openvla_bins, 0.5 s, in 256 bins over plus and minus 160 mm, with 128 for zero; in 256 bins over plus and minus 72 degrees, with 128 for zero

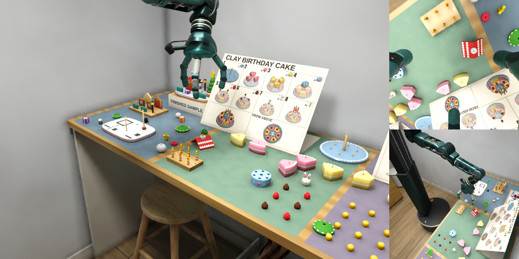R 20 -130 945, 3 90 43, 22 -42 88, 114, tips 0 -67 153, 56 32 153, -56 32 153. Base. Camera 498, 0 -91 -41

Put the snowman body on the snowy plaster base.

127 128 129 128 128 128 137 128 139 128 116 121 128 140 121 128 128 128 128
